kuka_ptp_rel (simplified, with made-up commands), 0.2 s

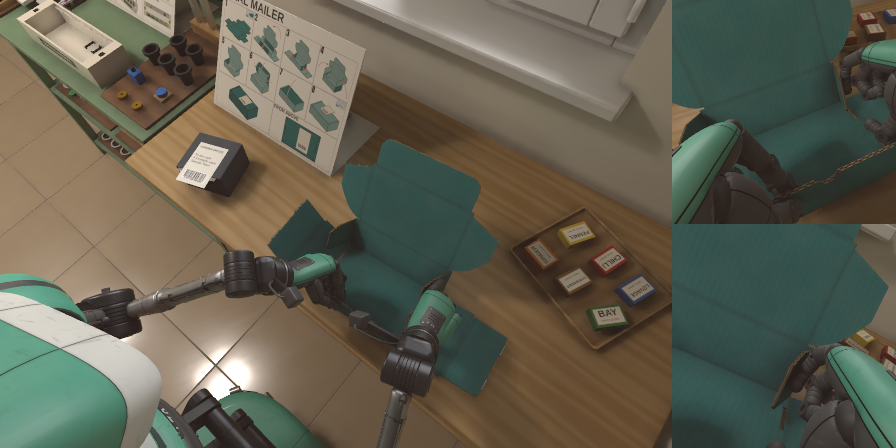R joints 14 15 -13 118 13 -65 23, 538 -124 30, 23 25 -94, 97 2 24, 30, tips 16 16 107, 16 78 108, 6 44 74, -10 40 66, -22 39 59. L joints 22 22 -35 128 14 -80 57, 448 2 56, 2 -44 -90, -100 -3 -1, 0, tips 15 -34 124, 21 -46 124, 7 -46 124, -13 -46 121, -28 -49 109. Torso joints 204. Base. Camera 257 -258 870, 33 39 -86, 66 -75 -9

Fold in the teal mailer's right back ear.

R: PTP_REL {A1 0.40, A2 -0.38, A3 -0.58, A4 -0.48, A5 -0.60, A6 0.09, A7 0.33}
R: GRIP(29.3)
L: PTP_REL {A1 0.02, A2 -0.03, A3 -0.05, A4 0.01, A5 -0.06, A6 -0.04, A7 0.02}
L: SET_index({index_x -0.2, index_y 0.8, index_z -1.0})
L: SET_middle({middle_x -0.3, middle_y -6.0, middle_z 4.0})
